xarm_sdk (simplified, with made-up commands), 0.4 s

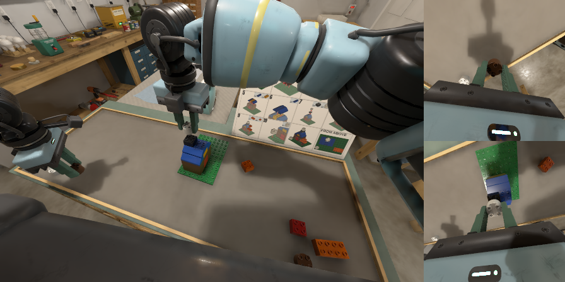R 456 126 176, 0 0 -100, -19 -98 0, 30. L 326 443 82, 0 0 -100, -83 -55 0, 31. Base. Head 10 49. Camera 185 13 442, 65 11 -75, 17 -99 0
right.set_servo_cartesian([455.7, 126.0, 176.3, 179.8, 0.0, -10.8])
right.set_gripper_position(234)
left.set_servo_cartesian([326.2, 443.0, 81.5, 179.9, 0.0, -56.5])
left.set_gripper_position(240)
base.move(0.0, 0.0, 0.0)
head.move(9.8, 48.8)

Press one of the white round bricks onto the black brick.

right.set_servo_cartesian([453.7, 125.5, 159.3, 179.8, 0.0, -10.8])
right.set_gripper_position(0)
left.set_servo_cartesian([326.1, 443.1, 81.4, 179.9, 0.0, -56.5])
left.set_gripper_position(0)
base.move(-0.1, 0.0, 0.0)
